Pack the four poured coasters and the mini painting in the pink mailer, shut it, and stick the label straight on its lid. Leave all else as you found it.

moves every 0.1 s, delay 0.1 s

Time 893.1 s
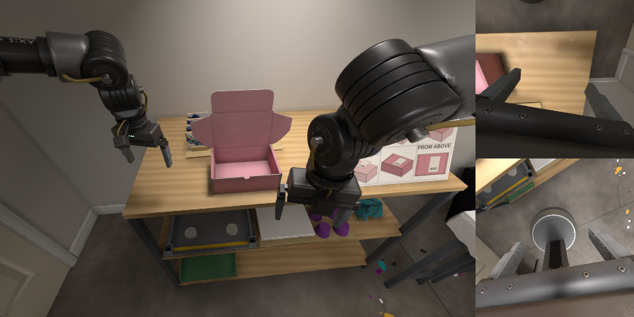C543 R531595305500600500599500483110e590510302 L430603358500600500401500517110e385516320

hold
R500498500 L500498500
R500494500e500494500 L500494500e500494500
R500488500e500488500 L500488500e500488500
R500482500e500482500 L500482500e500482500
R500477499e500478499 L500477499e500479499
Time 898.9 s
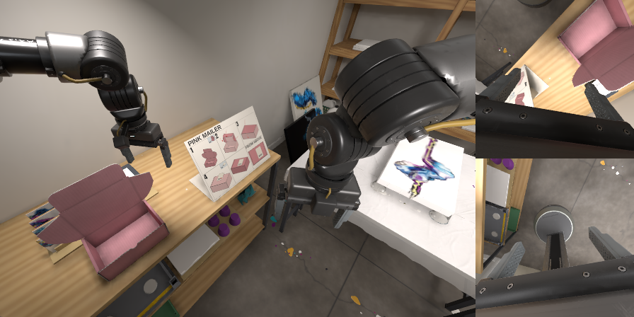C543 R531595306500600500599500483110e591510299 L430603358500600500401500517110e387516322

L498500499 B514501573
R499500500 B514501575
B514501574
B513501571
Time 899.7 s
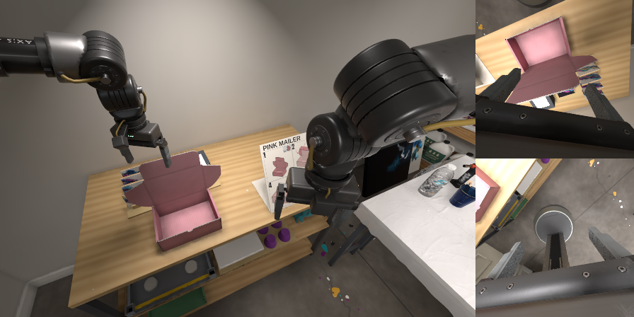C543 R531596306500600500599500483110e592510299 L430603358500600500401500517110e386516321

R502499498 L503499499 B503500515
R503499498 L504499500
L503499500
hold
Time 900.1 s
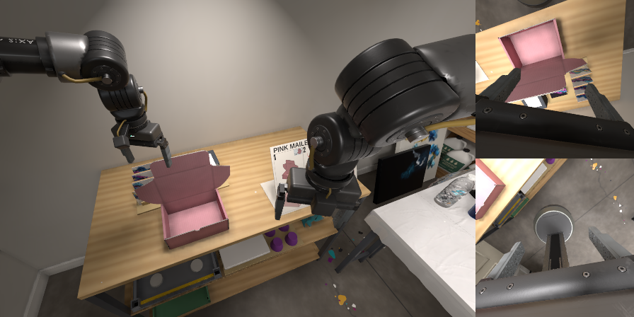C543 R531595305500600500599500483110e590510302 L430603358500600500401500517110e385516320

hold
hold
hold
hold
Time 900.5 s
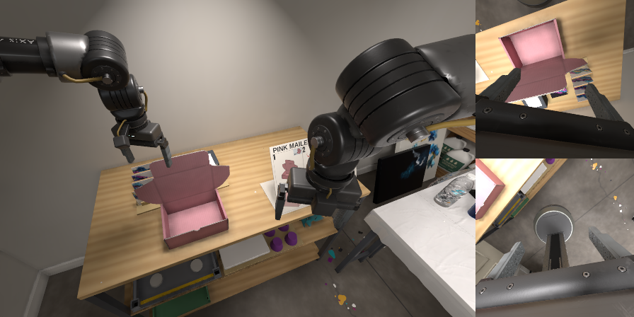C543 R531595305500600500599500483110e590510301 L430603358500600500401500517110e385516320

hold
L502499489500514500500
L502500478500529500500
L501500471500537500500
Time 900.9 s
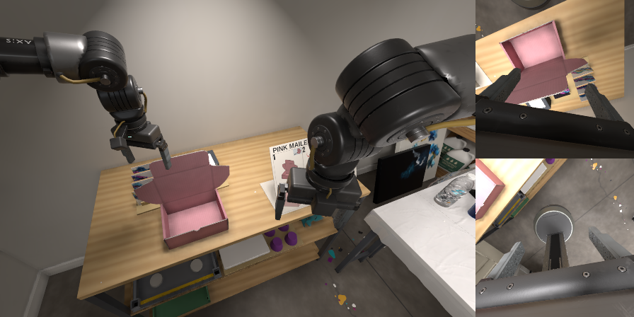C543 R531595305500600500599500483110e590510301 L430603354500600500406500535110e383516319

L500499471500538500500e490494490
L501499472500537500500e492494491
L502500473500535500500e493495492
L502500483499522500500
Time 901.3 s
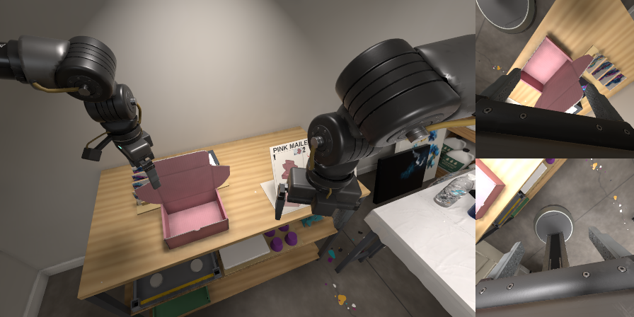C543 R531595305500600500599500483110e590510302 L431603343500600501436499577110e379514316

L501500493499509500500
hold
hold
hold
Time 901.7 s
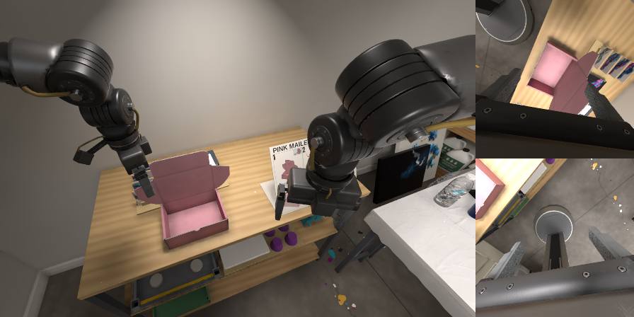C543 R531596305500600500599500483110e590510301 L431603341500600500443500582110e379514315

L500500500
L502501500501501500500
L505504502501504499500
L509507503502507498500
L512510504502511497500e500512506
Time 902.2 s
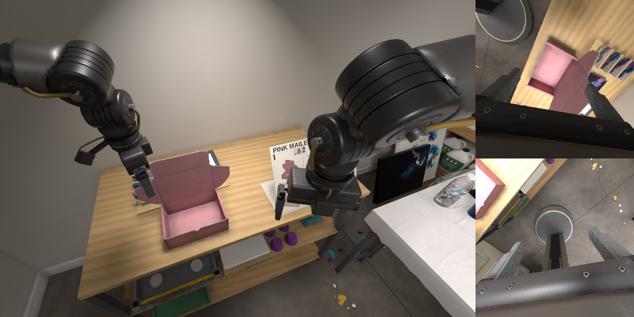C543 R531595305500600500599500483110e590510302 L432603342500600501445500583110e379514316

L516512505503514496500e500516508
L520514506504516495500e500519510
L524516506506518494500e501521511
L527519505507521494500e500524511
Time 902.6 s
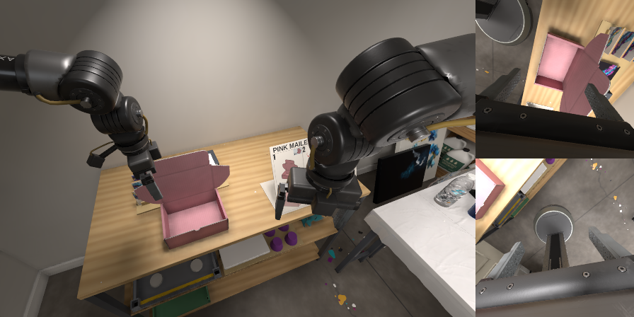C543 R531595305500600500599500483110e590510302 L439609344507600505463498593110e380522320

L531520505508523493500e500527511
L534520505510524492500e501531511
L537520505512525491500e501536511
L538519504513525491500e501539510
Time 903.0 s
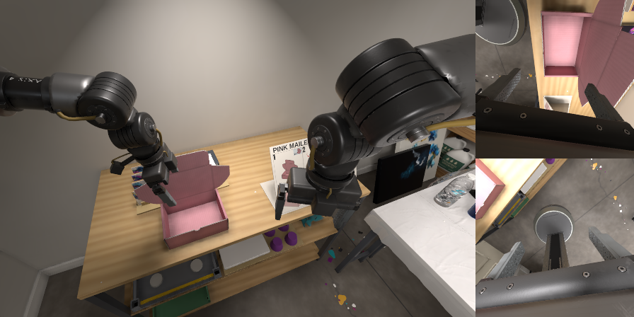C543 R531595305500600500599500483110e590510301 L450616345518598511490491599110e381530324

L539517503514524490500e499542507
L539516502516523490500e500543505
L537514503518522491500e498545502
L536512503520520491500e499549499
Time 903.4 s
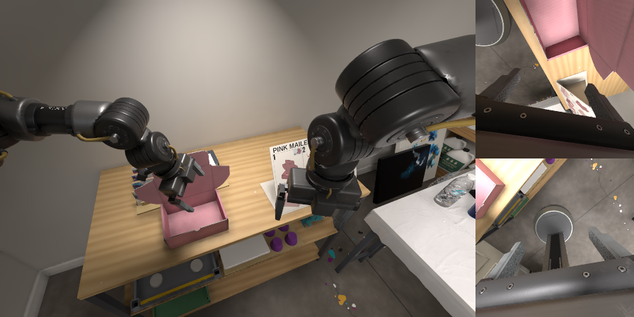C543 R531595305500600500599500483110e590510301 L465623347535591520521471593110e382546327

L532509504522518492500e497552495
L527508505523515494500e497552492
L521506506523512496500e496551489
L514506507523508498500e496551485
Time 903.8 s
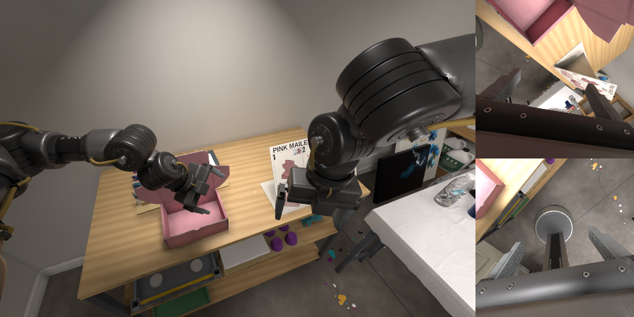C543 R531595305500600500599500483110e590510301 L479628348551579533539444573110e381566326

L506505509523505501500e494551481
L497506510523502504500e494549476
L490507509522500508500e493548474
L482509508520498511500e494545471
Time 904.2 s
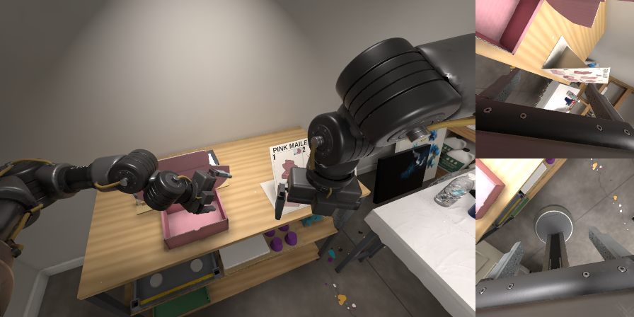C543 R531595305500600500599500483110e590510301 L481630352554565554546424546110e379590317

L476510507518496514500e494543468
L471511505516496517500e495539466
L468511502513496520500e496537466
L465512500510496522500e498534466
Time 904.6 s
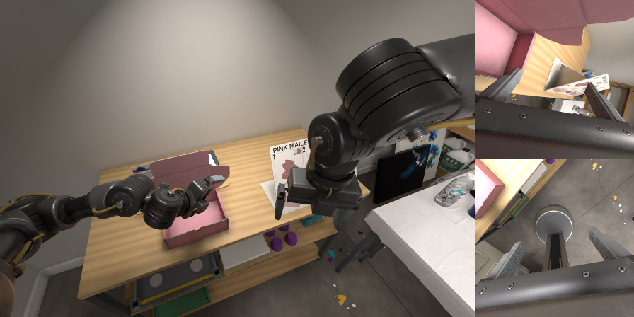C543 R531595305500600500599500483110e590510301 L473634355541560569558425531110e377602308

L463512497507496523500e499531466
L463512494505496524500e500526468
L463512491502497524500e499523470
L463513489499497523500e499520471
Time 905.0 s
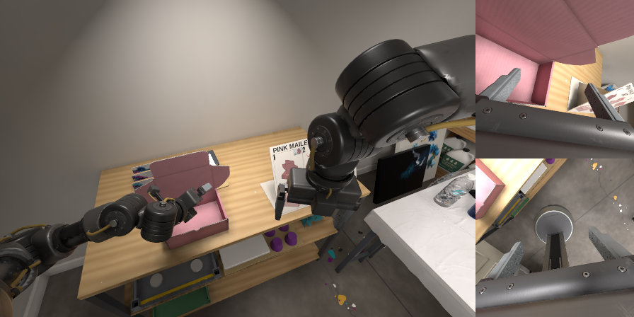C543 R531596305500600500599500483110e590510302 L458639354518561577578443526110e376614294

L464512487497497521500e499516473
L466512485496498520500e499513475
L468511485495499518500e499511477
L471510485494499516500e499509480
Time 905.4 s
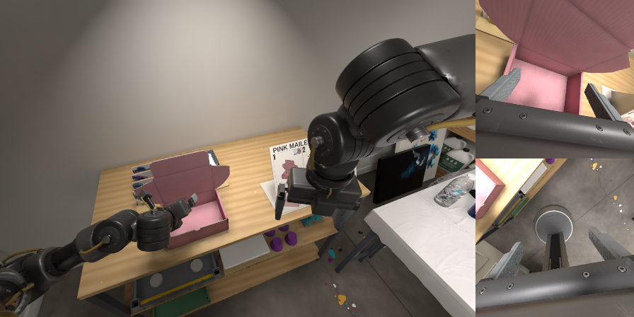C543 R531595305500600500599500483110e590510301 L444645349497566575590470530110e375621283

L475509486494498514500e500508482
L479508487494499512500e501507485
L483506489495499510500e500505488
L486505491496499507500e499504491
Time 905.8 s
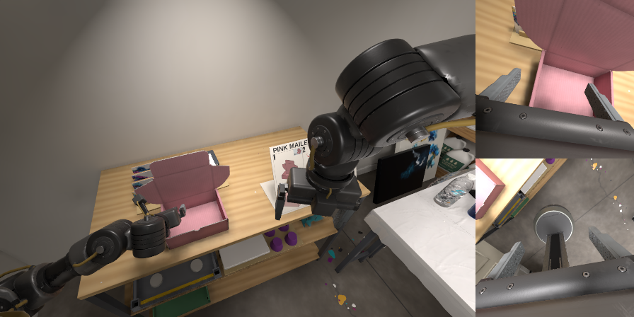C543 R531595305500600500599500483110e590510302 L433649343482569570594491533110e374625275

L491503494497499505500e500502494
L495501497e500501497
hold
hold
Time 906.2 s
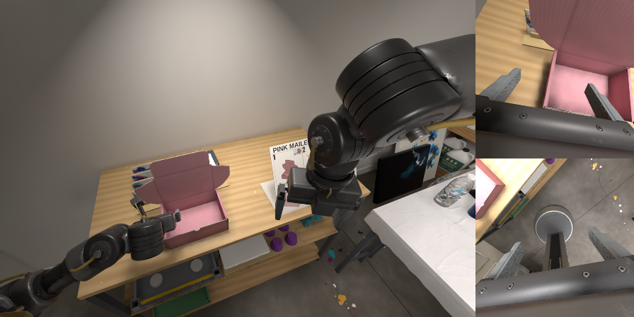C543 R531595305500600500599500483110e590510302 L429650341476571567594500534110e374626272

hold
L496515510500501500460
L492529520500501500460
L491535523500501500460
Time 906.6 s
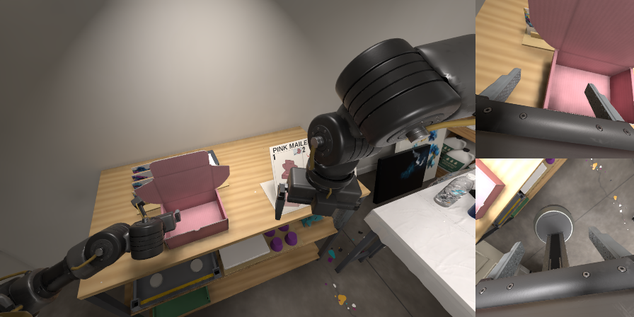C543 R531595305500600500599500483110e590510302 L428654343477571567594500533110e373625273

L494534519500501500460
L496533513500500500460
L496530508499500500460
L497519503499500499460
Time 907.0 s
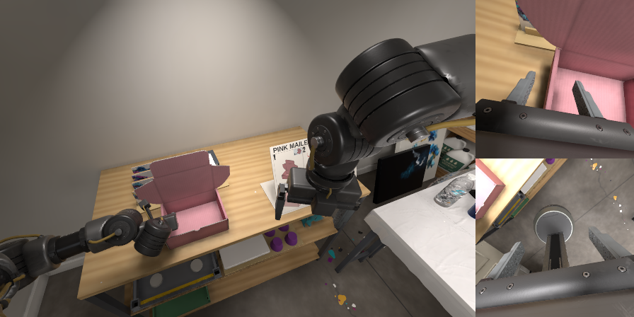C543 R531595305500600500599500483110e590510301 L426667350476570568595500533057e370613289

L498509500499500499460
L499503499499499500464
hold
hold
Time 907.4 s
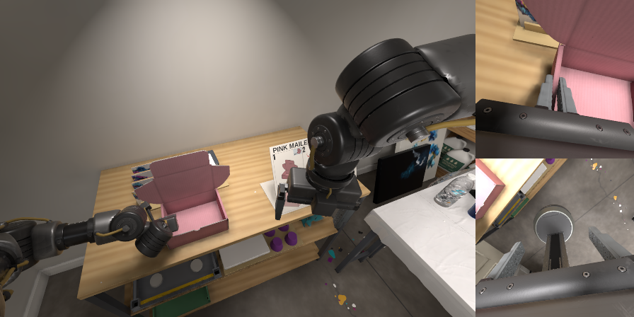C543 R531595305500600500599500483110e590510301 L425670351476570567594500533009e371607298

L501501500
L506500502
L513500505
L524500509
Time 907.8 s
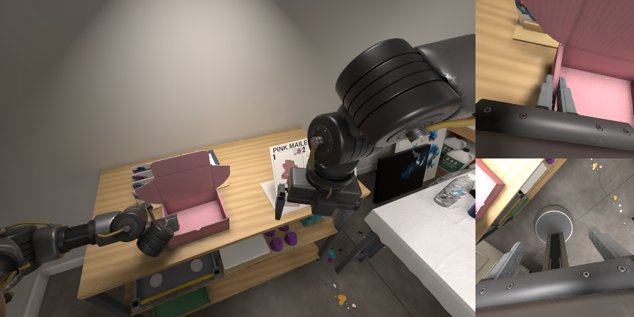C543 R531595305500600500599500483110e590510302 L426670351476571567594500533009e371609296

L533500512
L540500515
L543500516
L544500516
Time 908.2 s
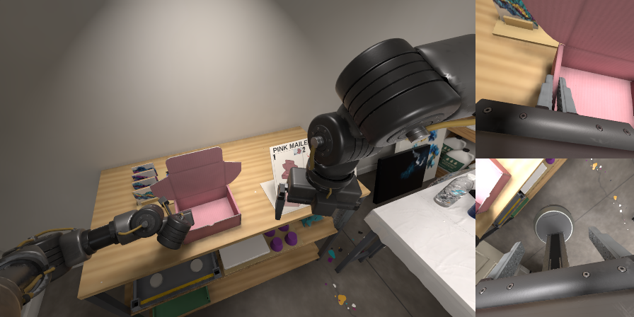C543 R531595305500600500599500483110e590510302 L439670356476571567594500533009e382619296

L543500516
L542500516
L542500516
L542500516
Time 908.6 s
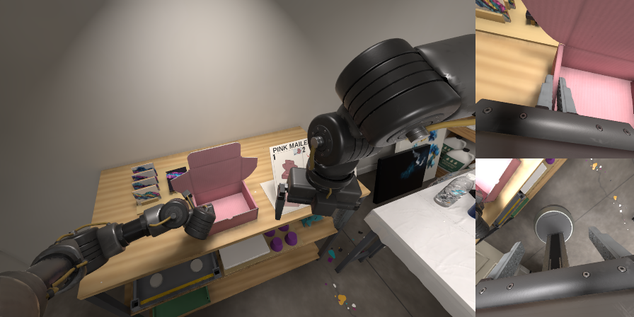C543 R531595305500600500599500483110e590510302 L457670363476571567594501534009e399624302

L539500514
L530500511
L521501507500501499527
L510501504
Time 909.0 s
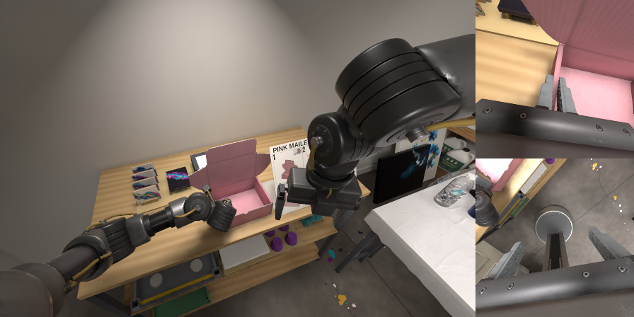C543 R531595305500600500599500483110e590510301 L471670368476571567594500533009e414623309

L503501501
hold
L499499500500500500500
L500499500
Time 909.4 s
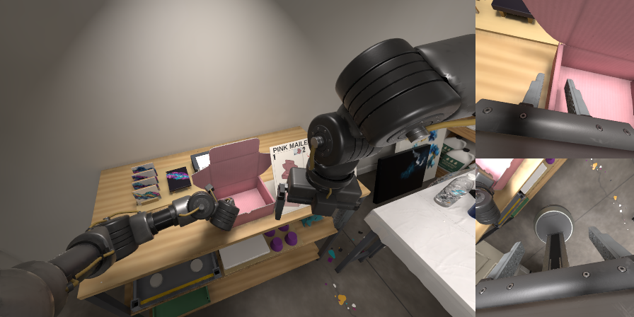C543 R531595305500600500599500483110e590510301 L472671368477571567594500533036e416622310

L501497499501501500518
L502485493505505501500
L502472487509509500540
L500470485509504493540
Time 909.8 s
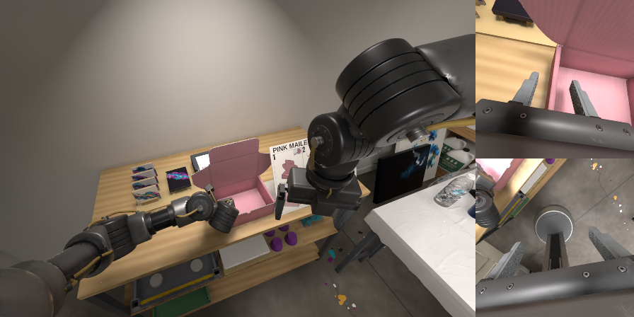C543 R531595305500600500599500483110e590510301 L473665366481566572596498527068e412621310

L494476487507495483540
L488484488503485472528
L483488489501480465500
L480490489500477462500
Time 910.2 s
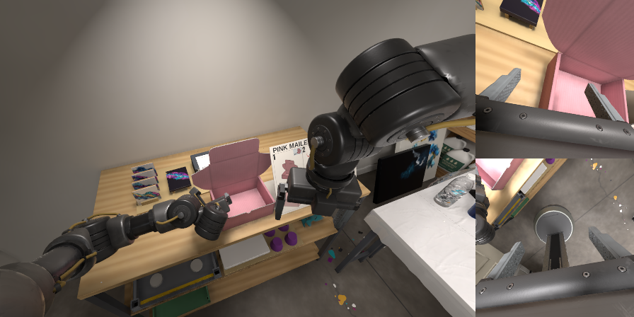C543 R531595305500600500599500483110e590510301 L470658361490566574588471537110e404621308

L479489490500476462500
L477489490500475462500
L475488491500475462500
L472489495500474464500
